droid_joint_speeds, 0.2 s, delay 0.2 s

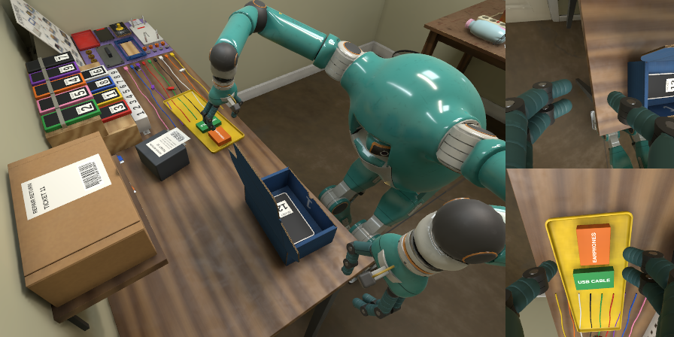R joints 137 78 -89 102 102 -99 43, 525 -272 100, 3 -18 -98, 99 15 0, 68, tips 0 -43 145, 12 42 146, -12 42 146. L joints 145 98 -90 91 -65 91 -68, 537 363 196, 23 -23 -95, -10 -97 21, 37, tips 0 27 145, 12 -26 147, -12 -26 147. Torso joints 316. Base. Camera 786 471 739, -29 -60 -75, -89 46 -2

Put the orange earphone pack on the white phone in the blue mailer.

[-0.01, -0.01, -0.01, -0.02, -0.01, 0.00, -0.02, 0.46, 0.000, 0.000, 0.000, 0.000, 0.000, 0.000, 0.000, 0.000, 0.000, 0.00, -0.01, 0.00, 0.00, 0.00, 0.00, 0.01, 0.71, 0.000, 0.000, 0.000, 0.000, 0.000, 0.000, 0.000, 0.000, 0.000, 0.000, 0.000, 0.000, 0.00]
